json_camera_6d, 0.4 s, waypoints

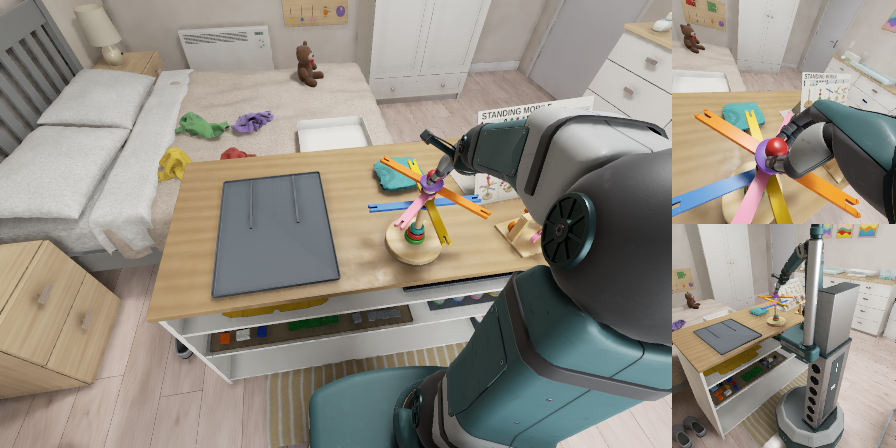R 239 -114 714, -29 41 86, 63 -60 49, 24, tips 17 25 124, 21 65 125, 4 62 124. Base. Head -5 50. Camera 1524, 0 -64 -77
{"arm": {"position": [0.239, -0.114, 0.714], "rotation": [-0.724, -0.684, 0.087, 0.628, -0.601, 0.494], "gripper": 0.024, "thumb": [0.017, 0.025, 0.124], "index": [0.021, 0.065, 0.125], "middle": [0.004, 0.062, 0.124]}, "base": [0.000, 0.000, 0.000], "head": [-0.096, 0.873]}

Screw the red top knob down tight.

{"arm": {"position": [0.237, -0.115, 0.713], "rotation": [-0.717, -0.691, 0.086, 0.632, -0.594, 0.497], "gripper": 0.037, "thumb": [0.017, 0.018, 0.124], "index": [0.021, 0.073, 0.125], "middle": [0.004, 0.071, 0.124]}, "base": [0.000, 0.000, 0.000], "head": [-0.097, 0.872]}
